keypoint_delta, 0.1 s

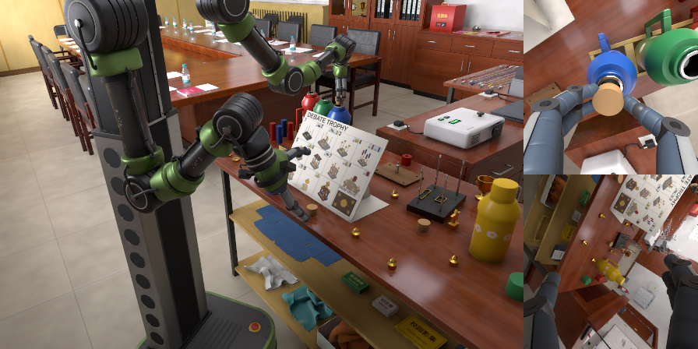R 68 419 754, 56 60 57, 3 -70 71, 126, tips 0 -75 146, 12 74 147, -12 74 147. L 318 508 1695, 1 100 -4, -1 4 100, 27, tips 0 21 144, 12 -23 146, -12 -23 146. Base. Camera 776, -2 46 89, 100 5 0

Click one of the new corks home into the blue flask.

R500500500 L500507503501499481501499510t500473488i500527489m500528488 B500500500
